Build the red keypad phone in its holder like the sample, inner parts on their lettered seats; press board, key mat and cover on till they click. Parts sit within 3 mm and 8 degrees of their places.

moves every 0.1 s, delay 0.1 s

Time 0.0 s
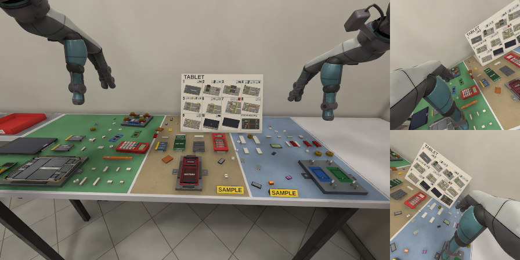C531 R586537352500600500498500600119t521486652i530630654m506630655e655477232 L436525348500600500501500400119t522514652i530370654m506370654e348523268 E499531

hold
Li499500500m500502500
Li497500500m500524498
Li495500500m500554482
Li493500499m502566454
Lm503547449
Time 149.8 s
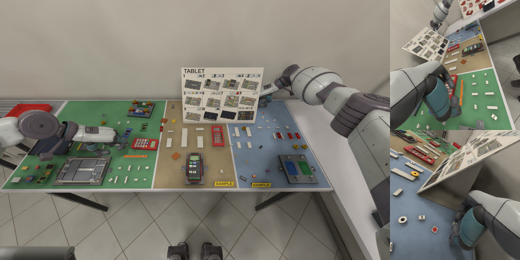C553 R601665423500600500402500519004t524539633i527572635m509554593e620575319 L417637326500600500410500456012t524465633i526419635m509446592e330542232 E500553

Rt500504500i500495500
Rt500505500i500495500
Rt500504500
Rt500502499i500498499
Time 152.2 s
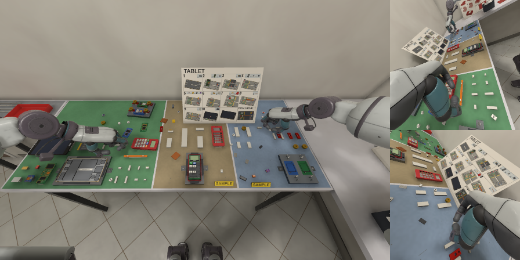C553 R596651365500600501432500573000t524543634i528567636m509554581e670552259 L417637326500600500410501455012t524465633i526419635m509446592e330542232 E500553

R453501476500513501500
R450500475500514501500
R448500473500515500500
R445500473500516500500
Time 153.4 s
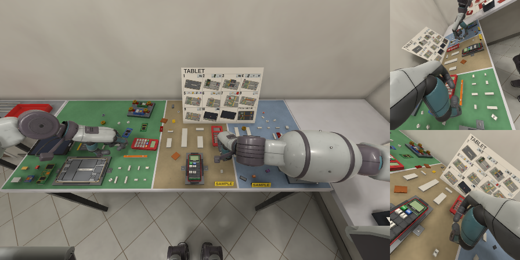C553 R528651330498600500491500600000t524543634i528567636m509554581e642590289 L417637326500600500410500456012t524465633i526419635m509446592e330542232 E500553

R449503474500513499500e435541540
R460505480500510499500e445532529
R473509487499507499500e460524515
R486511493499504499500
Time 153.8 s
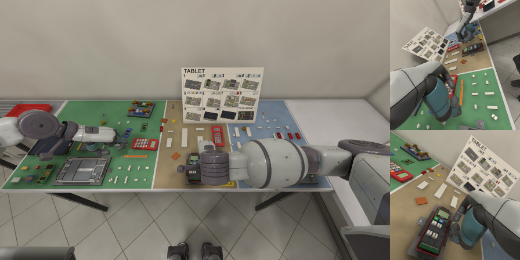C553 R509652320499600501509499600000t524543634i528567636m509554581e621604300 L417637326500600500410500456012t524465633i526419635m509446592e330542232 E500553

R495510497
R500509499500501499500
R500505500
R499502500
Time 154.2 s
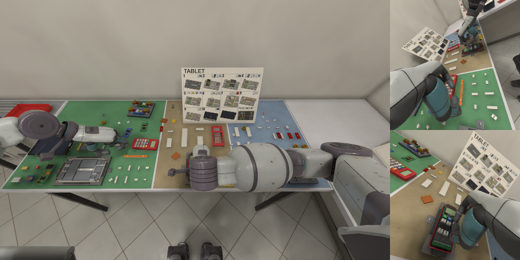C553 R507656319500600500512500599000t524543634i528567636m509554581e618607300 L417637326500600500410500456012t524465633i526419635m509446592e330542232 E500553

hold
hold
hold
hold
R500503501500501500500
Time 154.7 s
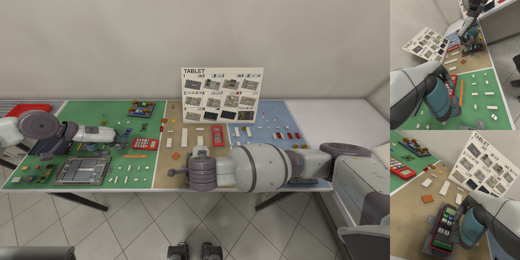C553 R506656319500600500512500599000t524543634i528567636m509554581e618607300 L417637326500600500410500456012t524465633i526419635m509446592e330542232 E500553

R500506501500502500500
R499506501
R500504501
R500502500
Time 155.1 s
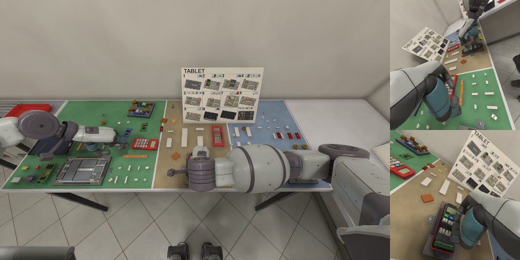C553 R506658319500600500514500599000t524542634i528567636m509554581e618608299 L417637326500600500410500456012t524465633i526419635m509446592e330542232 E500553

hold
hold
hold
hold
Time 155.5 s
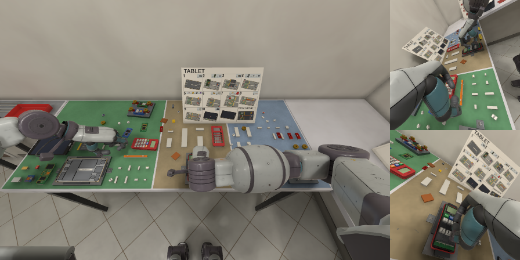C553 R506659319500600500514500599000t524542634i528567636m509554581e618608299 L417637326500600500410500456012t524465633i526419635m509446592e330542232 E500553

hold
Rt501504499m500501499
R500501500t500501500i500498499m500501500
Rt500499500i500501500m500499500
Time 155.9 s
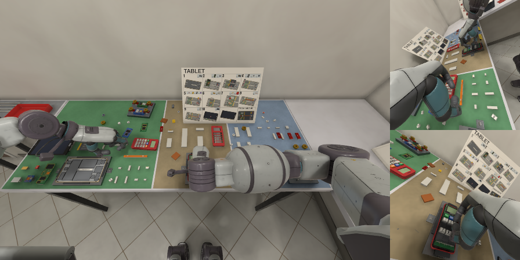C553 R506659319500600500514500599000t524542634i528567636m509555581e618608299 L417637326500600500410500456012t524465633i526419635m509446592e330542232 E500553

R501499501m500499501
R502491502500501500500t500499500i500502500
R507484505500502500500t500498500i499504500m500500502e504491504
R521483514500506500500t500495499i499508499m500500506e516485499
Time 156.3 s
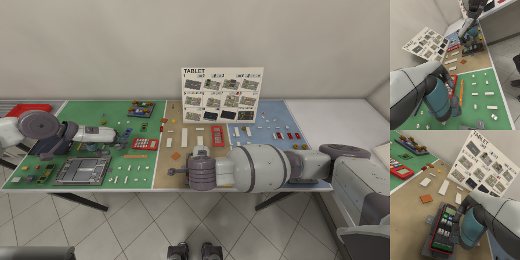C553 R507656320500600501515499599000t524541634i527570636m509554582e619607300 L417637326500600500410501456012t524465633i526419635m509446592e330542232 E500553

R538488523500510500500t500492499i499510499m500500508e529480491
R549493530500513500500t500491500i499511500m500500507e536479484
R554497533500514500500t500494500m500500505e537478481
R555499535500515500500t500498500i499504500e535478480
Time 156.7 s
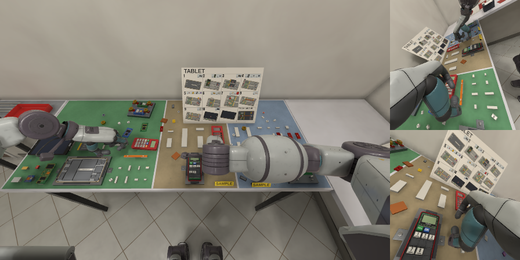C553 R526652332500600500532500595015t524532633i526582636m509554591e632598294 L417637326500600500410501456012t524465633i526419635m509446592e330542232 E500553

R554500535500515500500t500501500e531479481
R549500532500513500500e526482483
R544501528500512500500m499501501e520485486
R533502521500509500500e513490490
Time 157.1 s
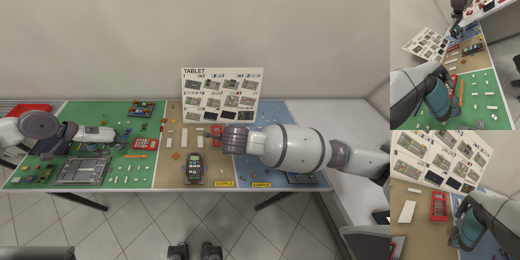C553 R544652344499600500548501588015t524533633i526583635m509554592e641592288 L417637326500600500410501455012t524465633i526419635m509446592e330542232 E500553

R523502514501506499500e508494493
R512505508501503499500e504498496
R506505504501502500500
R503505502500501500500
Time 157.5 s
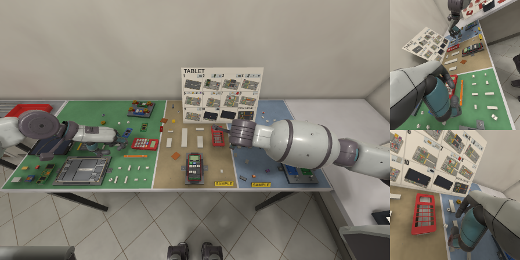C553 R553654349500600500555500584015t524533633i526583635m508555593e646589285 L417637326500600500410500456012t524465633i526419635m509446592e330542232 E500553

R501504500
R500502500
hold
hold
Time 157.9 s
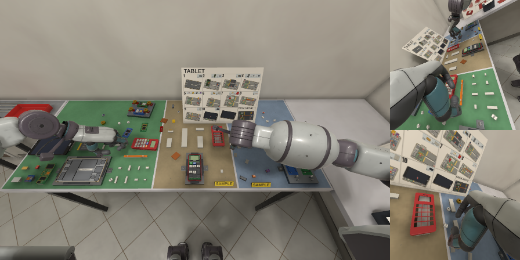C553 R554655350500600500555500583015t524533633i526583635m508555593e646589285 L417637326500600500410500456012t524465633i526419635m509446592e330542232 E500553

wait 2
R497506502t500503500i500496500
R493511505t500505500i500495500
R492516506i500495500
R493517505i500495500
R496516503i501495500
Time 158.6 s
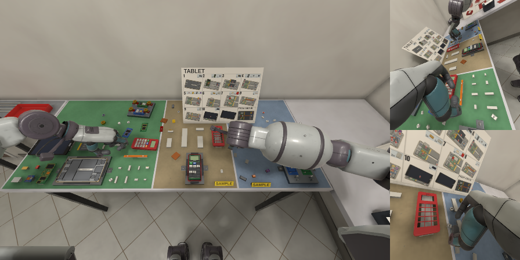C553 R551659351500600500555500583009t524537633i526579636m508555593e643592286 L417637326500600500410500456012t524465633i526419635m509446592e330542232 E500553

R499513501t500502500i501495500
R500508500t500502500i501495500
R500505500t500504500i500495500
Rt500504500i500495500
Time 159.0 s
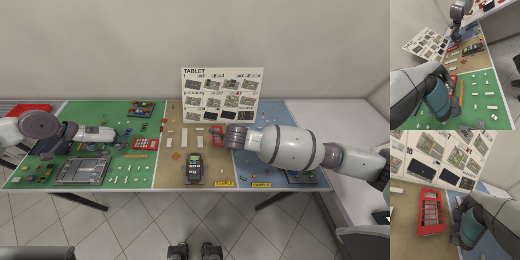C553 R550665352500600500555500583003t524539634i527572636m508555593e642595286 L417637326500600500410500456012t524465633i526419635m509446592e330542232 E500553

R499501500t500504500i500495500
Rt500504500i501495500e500498503
R500500500t500505500
Rt501501498i501498498m500500499
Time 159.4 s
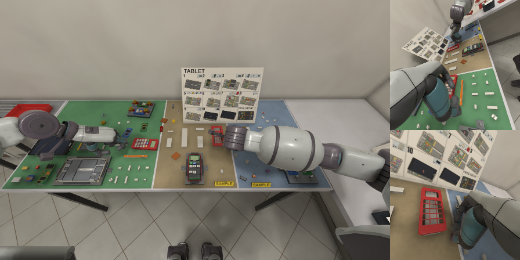C553 R550665352500600500555500583000t524543634i527568637m508555593e642594286 L417637326500600500410500455012t524465633i526419635m509446592e330542232 E500553

Rt501503497i501496496m501500496
hold
Rt500505498i500495498m500500496
R500499500m500500496
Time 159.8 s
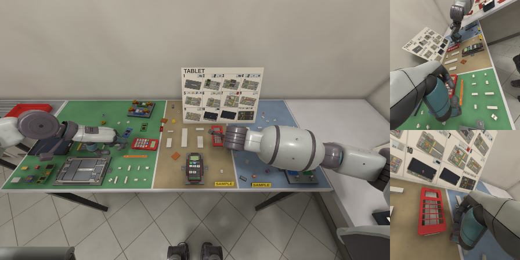C553 R550665352500600500555500583000t524542633i528568635m509555589e642594286 L417637326500600500410500455012t524465633i526419635m509446592e330542232 E500553

R500491500
R499481499500499500500m500500496
R496469496500491500500
R491465491500480500500m500500496e516475497
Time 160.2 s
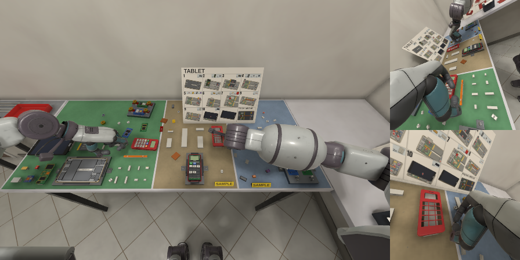C553 R550660351500600500553500585000t523543633i527568636m509555585e643591286 L417637326500600500410501456012t524465633i526419635m509446592e330542232 E500553

R486475487500468500500e521471490
R483490483500459500500e523473484
R481499482500454500500e523475481
R480500482500453501500e521476482
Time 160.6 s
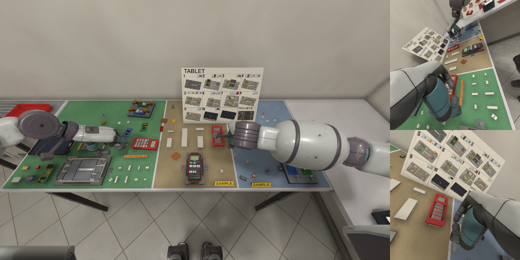C553 R544651346501600500508500600000t523543633i527568636m509555581e652580282 L417637326500600500410500456012t524465633i526419635m509446592e330542232 E500553

R480499482499453501500e517475486
R481501481499454501500e513476492
R481500483499455501500e509477499
R481501483499455502500e503477508
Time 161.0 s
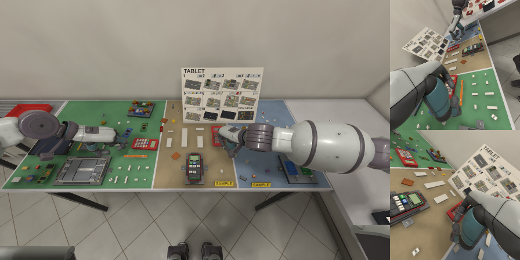C553 R536651338502600501444500583000t523543633i527568636m509555581e657571279 L417637326500600500410500456012t524465633i526419635m509446592e330542232 E500553

R482500485499458502500
R484501486499461501500
R484500487499463501500
R484500486499463501500
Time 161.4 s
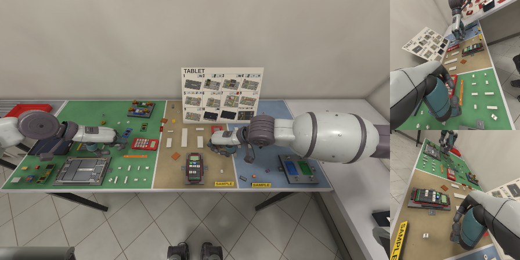C553 R529651331501600501407500538000t523543633i527568636m509555581e655563286 L417637326500600500410500455012t524465633i526419635m509446592e330542232 E500553

R484500486498463500500
R483500485498461500500
R481500484499459500500
R480501483499456500500e467504538
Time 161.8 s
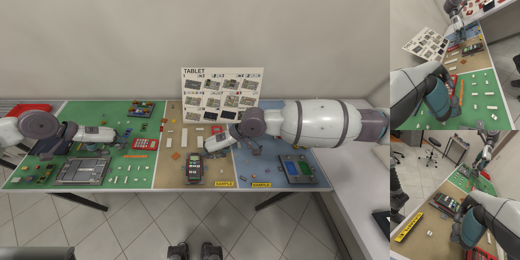C553 R522651325500600501401500484000t523543633i527568636m509555581e647561299 L417637326500600500410500456012t524465633i526419635m509446592e330542232 E500553

R480501483499455499500e460505541
R479500483499454499500e455506542
R479500482499453499500e450506542
R480501483499455499500t502504499i501495497e449505539
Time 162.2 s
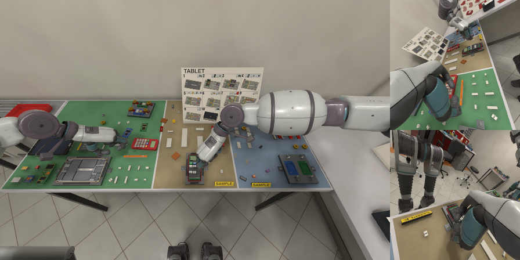C553 R514651318499600501431500428000t523543633i527568636m509555581e630563315 L417637326500600500410500456012t524465633i526419635m509446592e330542232 E500553

R482501484499459498500e449504535
R485504487499467498500e455504528
R489509490499475499500e464505520
R494510494500485499500e477506512
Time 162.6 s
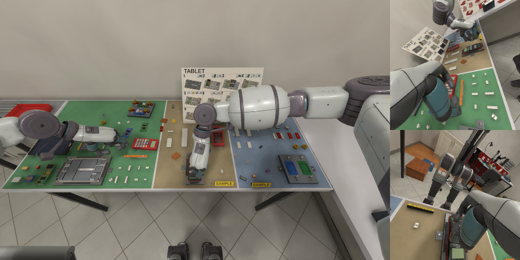C553 R507652312499600500478500403000t525542634i527567636m509555581e612565326 L417637326500600500410500456012t524465633i526419635m509446592e330542232 E500553

R497509497500493499500e488505506
R499508499
R500505500
R500503500500500500500
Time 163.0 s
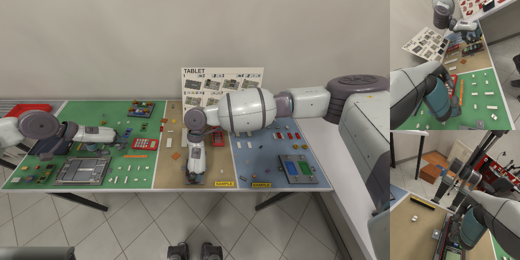C553 R506656311500600500488500401000t525542634i527567636m509555581e609567328 L417637326500600500410500455012t524465633i526419635m509446592e330542232 E500553

R500501500
hold
hold
hold
R500504499500498500500
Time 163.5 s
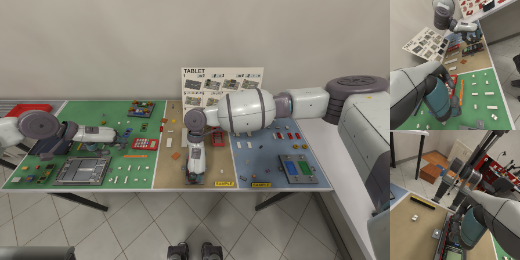C553 R506656311500600500488500401000t525542634i527567636m509555581e609567328 L417637326500600500410500456012t524465633i526419635m509446592e330542232 E500553

R500507498500497500500
R499508498
R499505500500499500500
hold
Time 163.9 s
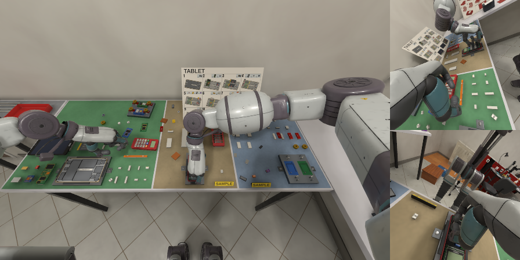C553 R505659310500600500491500400000t525542634i527567636m509555581e607569328 L417637326500600500410500456012t524465633i526419635m509446592e330542232 E500553

hold
R501500500
hold
hold
